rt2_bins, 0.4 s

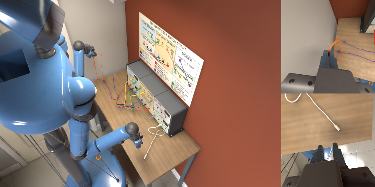R 313 -260 152, 14 0 -99, 0 -100 0, 26. L 371 516 361, 54 36 -76, 1 -91 -42, 3. Base. Camera 21 -781 1318, 35 57 -74, 85 -52 0

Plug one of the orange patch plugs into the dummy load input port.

0 128 128 128 128 128 128 185 128 128 128 128 128 128 255 128 128 128
